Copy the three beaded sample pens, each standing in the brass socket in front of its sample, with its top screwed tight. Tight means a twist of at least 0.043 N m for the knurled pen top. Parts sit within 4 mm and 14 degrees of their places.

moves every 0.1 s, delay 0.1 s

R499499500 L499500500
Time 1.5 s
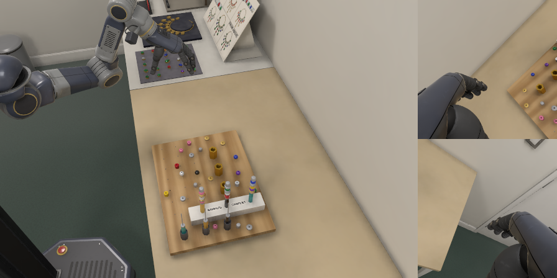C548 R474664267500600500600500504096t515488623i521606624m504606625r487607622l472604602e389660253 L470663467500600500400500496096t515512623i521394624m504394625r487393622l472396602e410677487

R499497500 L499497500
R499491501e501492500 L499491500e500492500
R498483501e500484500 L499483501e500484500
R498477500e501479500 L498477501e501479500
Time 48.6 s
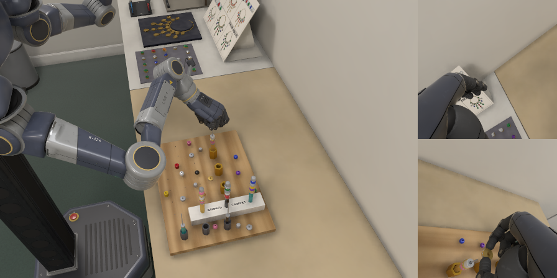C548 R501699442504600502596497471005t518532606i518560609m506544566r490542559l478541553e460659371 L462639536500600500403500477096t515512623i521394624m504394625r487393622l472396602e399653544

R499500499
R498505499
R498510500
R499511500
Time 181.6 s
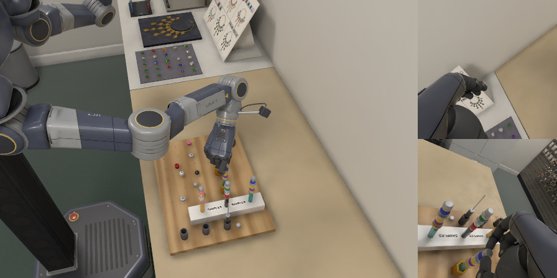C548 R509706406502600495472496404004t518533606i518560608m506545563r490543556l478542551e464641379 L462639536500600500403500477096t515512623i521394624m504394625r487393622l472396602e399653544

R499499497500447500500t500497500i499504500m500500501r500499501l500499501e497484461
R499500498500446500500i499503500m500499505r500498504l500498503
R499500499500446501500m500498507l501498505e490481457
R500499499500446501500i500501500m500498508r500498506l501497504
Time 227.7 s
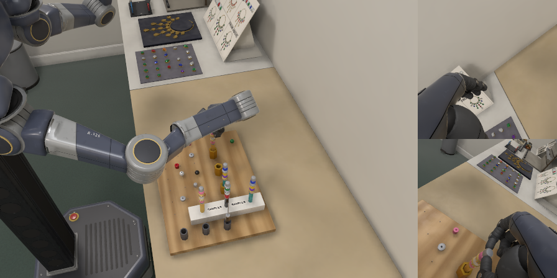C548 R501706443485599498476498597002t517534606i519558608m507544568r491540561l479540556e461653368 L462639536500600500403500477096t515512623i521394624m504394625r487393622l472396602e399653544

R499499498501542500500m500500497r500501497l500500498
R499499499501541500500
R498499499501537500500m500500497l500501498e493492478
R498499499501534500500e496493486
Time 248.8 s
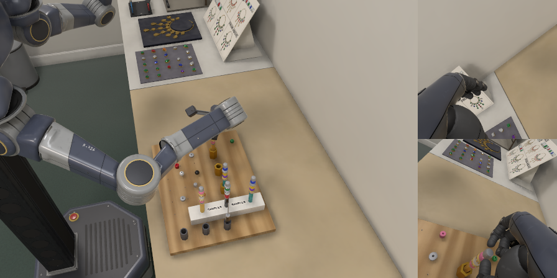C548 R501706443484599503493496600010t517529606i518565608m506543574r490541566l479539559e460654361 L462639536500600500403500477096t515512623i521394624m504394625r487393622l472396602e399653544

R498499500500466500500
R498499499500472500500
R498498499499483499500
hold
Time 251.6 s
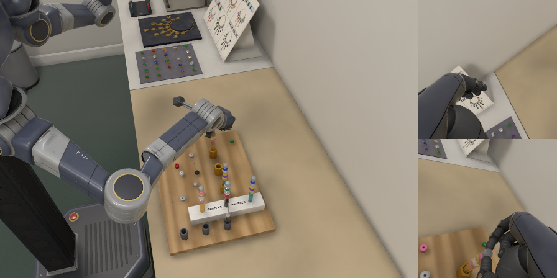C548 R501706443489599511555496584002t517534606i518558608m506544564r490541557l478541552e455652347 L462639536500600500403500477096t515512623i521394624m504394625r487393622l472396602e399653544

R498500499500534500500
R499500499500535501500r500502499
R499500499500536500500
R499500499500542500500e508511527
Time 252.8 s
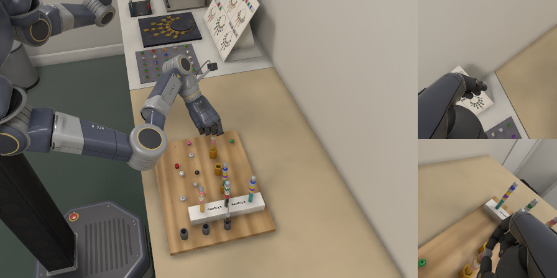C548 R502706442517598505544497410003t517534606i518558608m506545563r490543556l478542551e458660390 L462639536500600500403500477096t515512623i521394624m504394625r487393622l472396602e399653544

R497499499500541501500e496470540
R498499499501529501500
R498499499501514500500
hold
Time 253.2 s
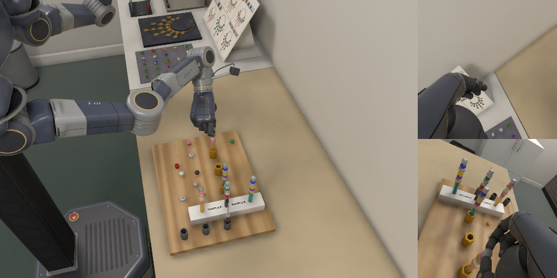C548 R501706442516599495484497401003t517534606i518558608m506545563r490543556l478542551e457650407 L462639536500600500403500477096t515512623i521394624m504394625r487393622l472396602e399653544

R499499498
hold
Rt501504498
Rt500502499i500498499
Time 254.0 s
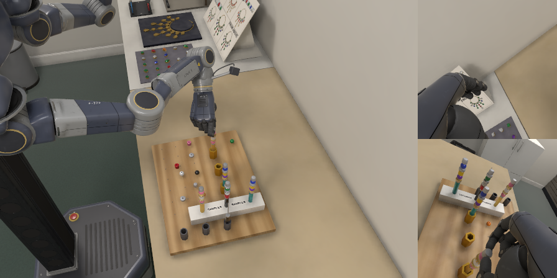C548 R501706442517599497499497400006t517531606i518560608m506545563r490543556l478542551e458650403 L462639536500600500403500477096t515512623i521394624m504394625r487393622l472396602e399653544

R500499497500458500500t500496500i499505500m500499504r500498504l501498502e511499459
R500499498500453500500t500499500m500498507r500499503l501498503
R499500498500451500500m500498508r500498507l501498506e507494451
R499500498500450500500m500500506r500500504
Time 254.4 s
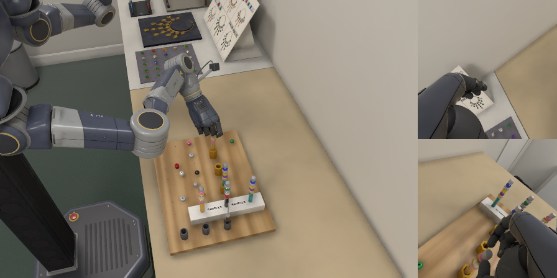C548 R501706442516599507557497418011t517528607i517565608m506543568r490542559l479540554e462649388 L462639536500600500403500477096t515512623i521394624m504394625r487393622l472396602e399653544

R500499499500450500500m500501505r500500504e500490448
R500499499500451500500r500500502l500500502e496488448
R500499499500451500500r500500502l500500502e492489450
R501499500500451500500e489489453
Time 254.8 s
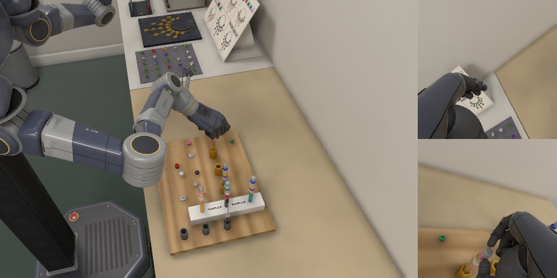C548 R501706442507599515598496480011t517529607i517565608m506543574r490542564l479539558e463645365 L462639536500600500403500477096t515512623i521394624m504394625r487393622l472396602e399653544

R501499500500451501500r500499501e489487462
R501498500501458500500r500499501e493480476
R501498500502468500500
R501498500501473500500r500499501e499485495
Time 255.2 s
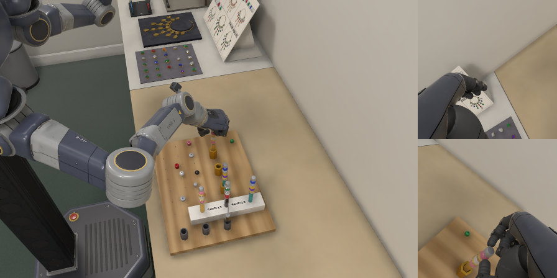C548 R501706442496599515588497547011t517529607i517565608m506543574r490541565l479539559e459638349 L462639536500600500403500477096t515512623i521394624m504394625r487393622l472396602e399653544

R501498501501474500500
R502498500500474500500
R501498500500474500500
R499499501501480500500
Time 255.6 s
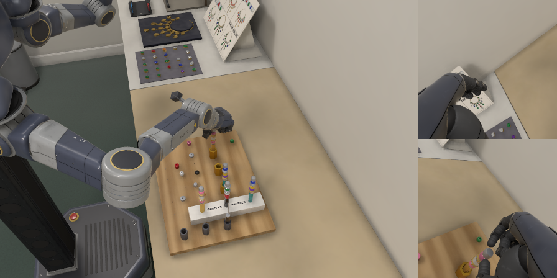C548 R502706443490599512563497577011t517529607i517565608m506543574r490540566l479539559e458636347 L462639536500600500403500477096t515512623i521394624m504394625r487393622l472396602e399653544

R499500500501490500500
hold
R499499500
hold
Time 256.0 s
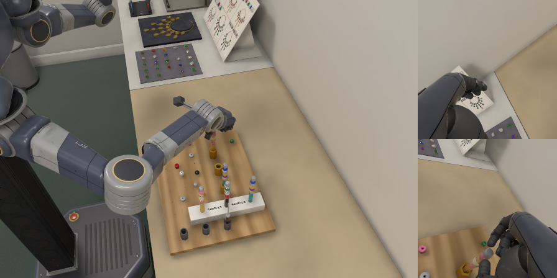C548 R501706443488599511552497585011t517529607i517565608m506543574r490540566l479539559e458642347 L462639536500600500403500477096t515512623i521394624m504394625r487393622l472396602e399653544

hold
hold
R500499499
hold
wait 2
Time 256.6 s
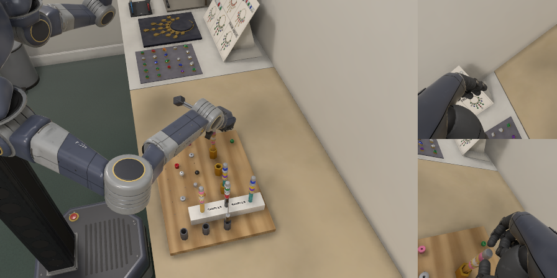C548 R502706443488599511552497585011t517529607i517565608m506543574r490540566l479539559e458642347 L462639536500600500403500477096t515512623i521394624m504394625r487393622l472396602e399653544

hold
R500500499
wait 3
Rt500505500i501494500
hold
hold
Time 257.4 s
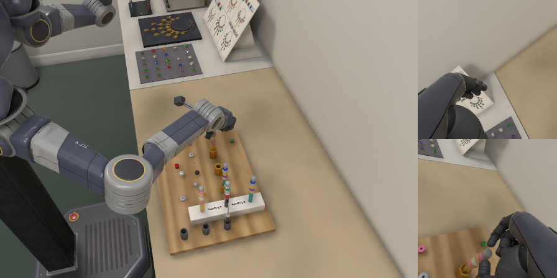C548 R502706443488599511552497585010t517529607i517565608m506543574r490540566l479539559e458642347 L462639536500600500403500477096t515512623i521394624m504394625r487393622l472396602e399653544

Ri500494500
Rt500499500i500494500
Rt500499498i500498498
Rt501502497i501497497m500500498r500501498l500500498
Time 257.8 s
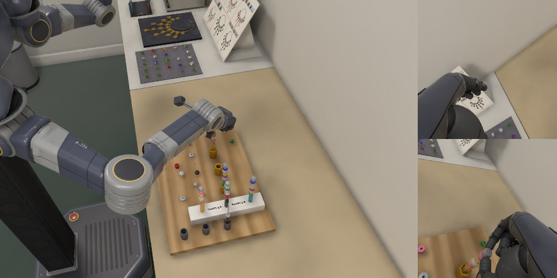C548 R502706443488599511552497585003t517532607i518558609m506543574r490540566l479539559e458642347 L462639536500600500403500477096t515512623i521394624m504394625r487393622l472396602e399653544

Rt501506496i501497496m500500497r500500497
R499499499500506499500t501505498l501500497
R499499499500517500500t500505499i501494498m500500497r500500497
R498499499500524500500m500500497r500500497l501501498e502480501
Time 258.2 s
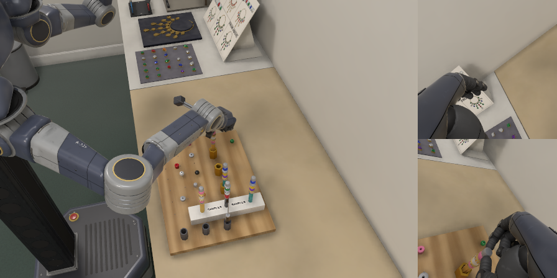C548 R502706443489599511555497583002t518534605i519558607m506543571r490540563l479539557e458641347 L462639536500600500403500477096t515512623i521394624m504394625r487393622l472396602e399653544

R497499499500526500500m500500497r500500497l500500498e501496502
R497500500500527500500t500505498m500500497r500500497l500500498e499516501
R498500499500528500500i501494497m500500497l500500498
R499499499500531500500m500500497r500501497l500501498
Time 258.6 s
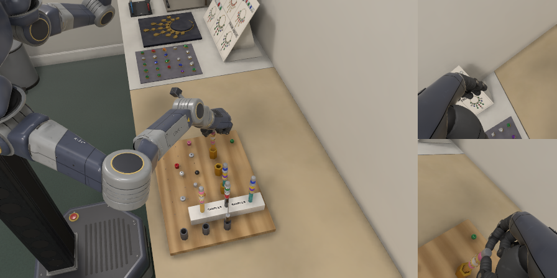C548 R501706443494599515585497552002t517534606i519557608m506544567r491540560l479540554e458641347 L461639536500600500403500477096t515512623i521394624m504394625r487393622l472396602e399653544

R499499499500539500500
R498499500500546500500t501505497m500501497l500501498
R497499500500550499500r499501499e511515546
R497499500500550499500
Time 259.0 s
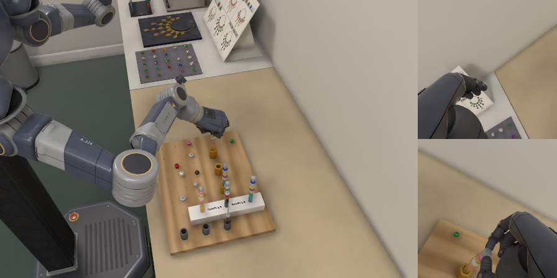C548 R502706442504599516600497492002t517534606i519557608m506544564r491541557l479541552e461648361 L462639536500600500403500477096t515512623i521394624m504394625r487393622l472396602e399653544

R497499500500543500500e506509548
R497500499499533501500r500501499l500501499
R498500499499518501500
R498499498
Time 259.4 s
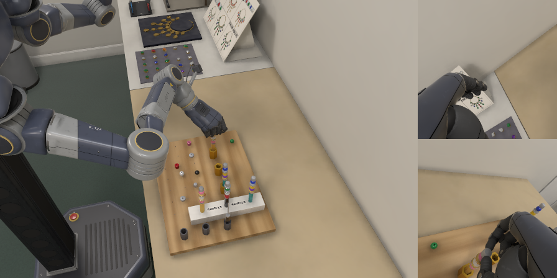C548 R501706442513598512581497442002t517534606i519558608m506545563r490542557l478541551e463650375 L462639536500600500403500477096t515512623i521394624m504394625r487393622l472396602e399653544

hold
R499500499500500500500
hold
hold
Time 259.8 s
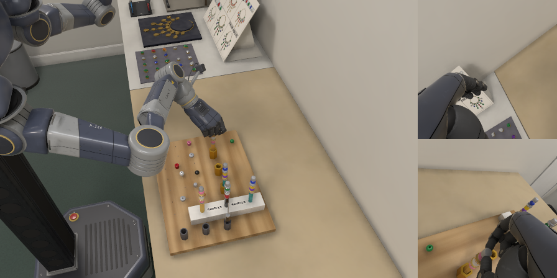C548 R501706442513599511578497438002t517534606i519558608m506545563r490542556l478542551e463651376 L462639536500600500403500477096t515512623i521394624m504394625r487393622l472396602e399653544

R499499499
R499499499500508500500t502508496i502490494r500501500l500500501
R499499499500522500500t502511495i502488493e500500525
R499499500500531500500t502511494
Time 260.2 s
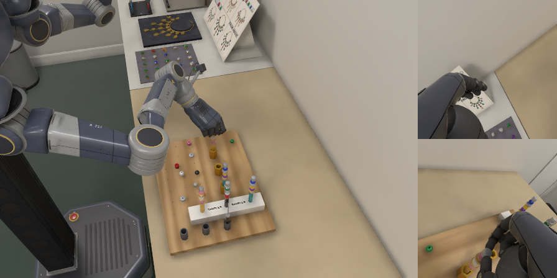C548 R501706442513599510575497434002t517534606i519557608m506545563r490542556l478542551e462651378 L462639536500600500403500477096t515512623i521394624m504394625r487393622l472396602e399653544

R500499500500533500500t502512494i503487492l501500500
R499499500500526500500
R499500499500512500500
hold
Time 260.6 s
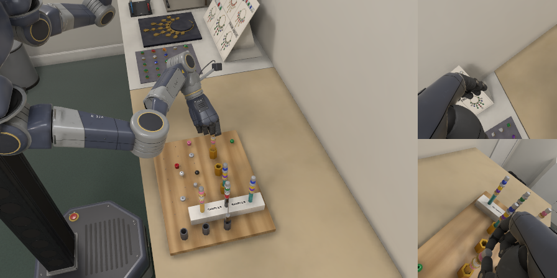C548 R501706442516599503539497408002t516534606i518557608m506545563r490543556l478542551e461652392 L462639536500600500403500477096t515512623i521394624m504394625r487393622l472396602e399653544

hold
hold
hold
R499499499500508500500
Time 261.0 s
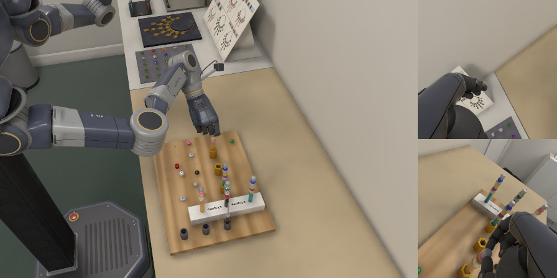C548 R501706442516599503537497407002t516534606i518558608m506545563r490543556l478542551e461653392 L462639536500600500403500477096t515512623i521394624m504394625r487393622l472396602e399653544

R499499499500515500500
R499499500500517500500
R498499499501516500500e497496516
R498499499501510500500
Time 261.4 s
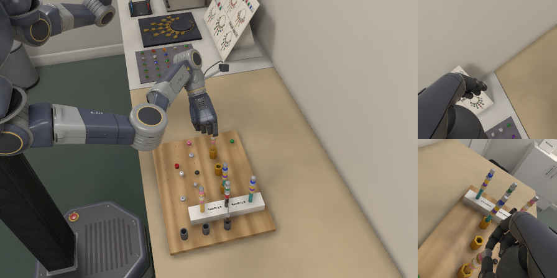C548 R501706442516599500520497402002t516534606i518558608m506545563r490543556l478542551e459653398 L462639536500600500403500477096t515512623i521394624m504394625r487393622l472396602e399653544

hold
hold
R500499499500507500500
R500499499500514500500t505512494
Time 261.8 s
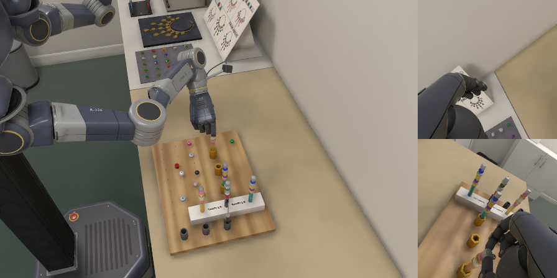C548 R501706442516599499510497401002t515534606i518558608m506545563r490543556l478542551e458652401 L462639536500600500403500477096t515512623i521394624m504394625r487393622l472396602e399653544

R499499500500517500500e495493519
R499499500500516499500
R499499499501510499500
hold
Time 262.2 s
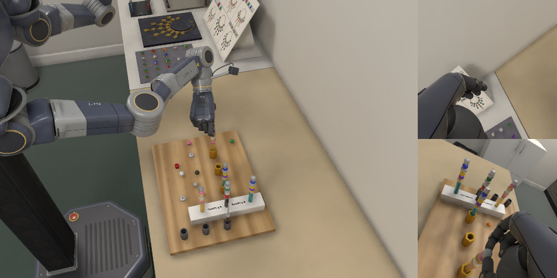C548 R501706443516599495487497401002t515534606i519558609m506545563r490543556l478542551e457650407 L462639536500600500403500477096t515512623i521394624m504394625r487393622l472396602e399653544

hold
hold
Rt505509495i502490494
Rt502503498i501496498
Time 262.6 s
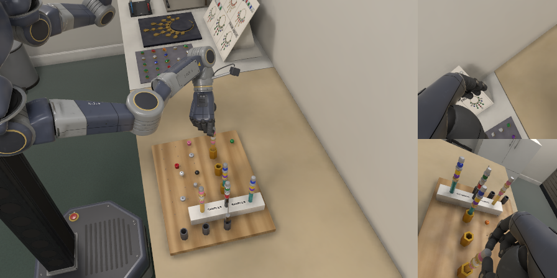C548 R501706442516599495485498401002t515534606i519557608m506545563r490543556l478542551e457650407 L462639536500600500403500477096t515512623i521394624m504394625r487393622l472396602e399653544

Rt500499500i500501500
Rt499498500i499502500
Rt499496500i499504500
Rt500495500i500505500
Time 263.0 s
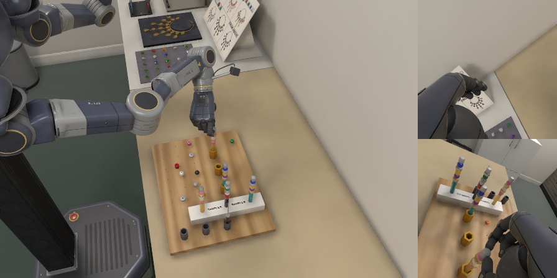C548 R501706442516599495485498401003t515533606i519559609m506545563r490543556l478542551e457650407 L462639536500600500403500477096t515512623i521394624m504394625r487393622l472396602e399653544

Rt501493500i499508499m500499505r500499502l500498502
Rt502496500m500498507r500498506l500499503
Rm500499509r500499505l501498506
Rt502501500i500501500m500500506r500499503l500500504
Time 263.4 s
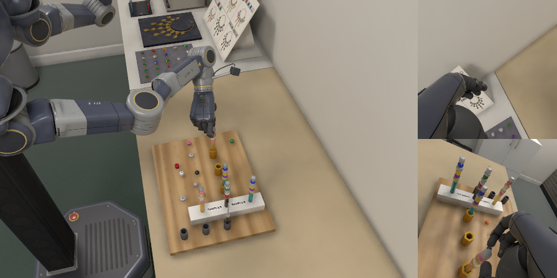C548 R501706443516599495485498401014t515526606i518566608m506543567r490542558l478541553e457650407 L462639536500600500403500477096t515512623i521394624m504394625r487393622l472396602e399653544

Rm500501504r500500502l500500503
R499495499r500500502l500500502e502490503
R500489497r500500502e505481500
R501483489500497500500m500500501r500500502e509478485
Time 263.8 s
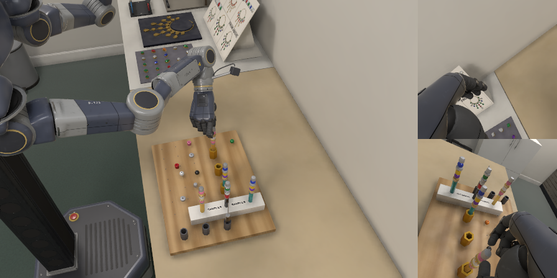C548 R501705443516599495485497401013t517527606i518567608m506544573r490541563l478540557e457648407 L462639536500600500403500477096t515512623i521394624m504394625r487393622l472396602e399653544

R501481478500492500500r500500502l500499501e514478471
R503484462500487501500e515484452
R505489449500482501500r500499501e512489437
R506493442500479500500r500499501e506491431
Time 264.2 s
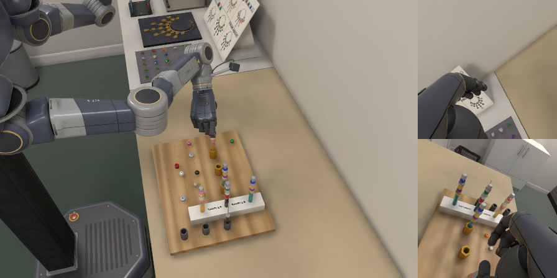C548 R502698433517599497497497400013t517527606i518567608m506544574r490541565l478539559e463639393 L462639536500600500403500477096t515512623i521394624m504394625r487393622l472396602e399653544

R506495440500478500500l501500501e498489429
R506497439500478501500e490487429
R506498439499478500500e482486430
R507501439499477500500e475488434
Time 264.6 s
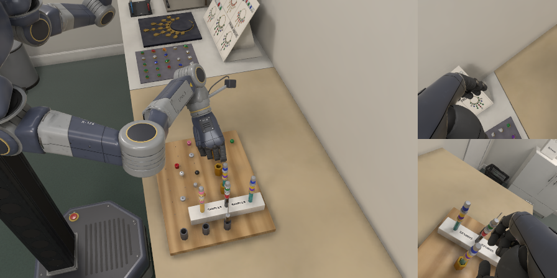C548 R506696407516599503530498405013t517527606i518567608m506544574r490540566l479539560e463634360 L462639536500600500403500477096t515512623i521394624m504394625r487393622l472396602e399653544

R507504441500478500500e468491438
R506513447500481500500e467498448
R504525457500484500500e472505462
R503533472500489500500e482512479 Le501499500
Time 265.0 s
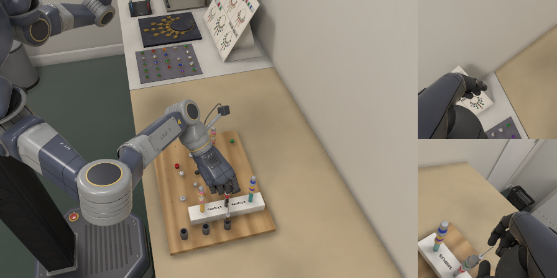C548 R510700380514599508562497422013t517527606i518567608m506544574r490540566l479539560e447631329 L461639536500600500403500477096t515512623i521394624m504394625r487393622l472396602e399653544

R501536485500494500500e492517492
R500530494
R499519498
R499508500
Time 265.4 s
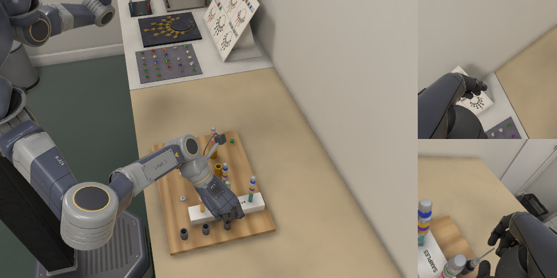C548 R511713374513599509569497427013t517527606i518567608m506544574r490540566l479539560e445636327 L462639536500600500403500477096t515512623i521394624m504394625r487393622l472396602e399653544

hold
R499499500
hold
R499500500
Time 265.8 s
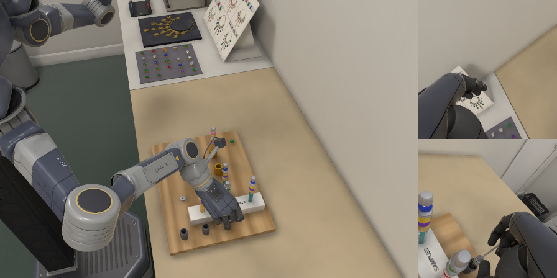C548 R511716374514599509568497427013t517527606i518567608m506544574r490540566l479539560e445638327 L462639536500600500403500477096t515512623i521394624m504394625r487393622l472396602e399653544

R499507500
R499515501
R499517501e504509506
R499515500
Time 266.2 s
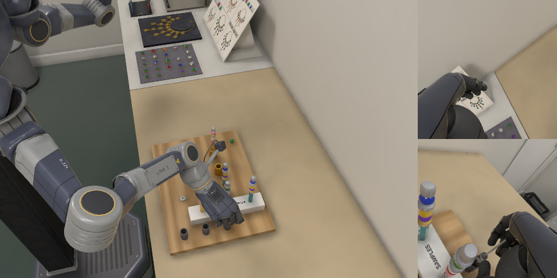C548 R511720374513599509568497427013t517527606i518567608m506544574r490540566l479539560e445641328 L462639536500600500403500477096t515512623i521394624m504394625r487393622l472396602e399653544

R499509500
hold
hold
Rt500503500i500497500
Rt500505500i500495500
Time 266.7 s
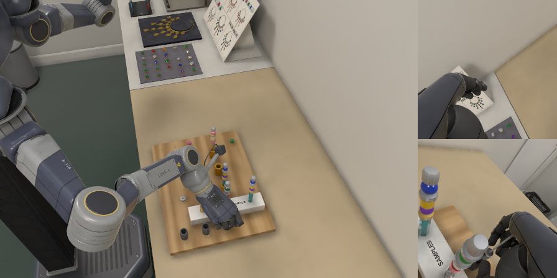C548 R511724374514599509568497427013t517528606i518567608m506544574r490540566l479539560e446643329 L462639536500600500403500477096t515512623i521394624m504394625r487393622l472396602e399653544

hold
Ri500495500
Ri500495500
Rt500501500i500495500
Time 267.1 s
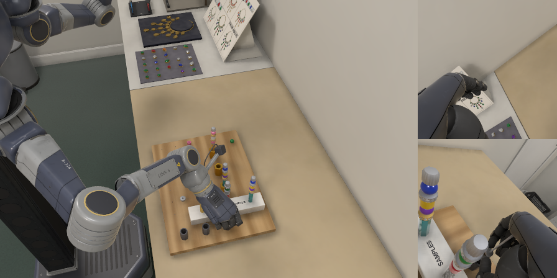C548 R511724374514599509568497427005t517532606i518561608m507544574r490540566l479539560e446643329 L462639536500600500403500477096t515512623i521394624m504394625r487393622l472396602e399653544

Rt500502500i500495500
Rt500503500i500495500
Rt500499500i500499500
Rt501501498i501498498m500500499r500500499l500500499
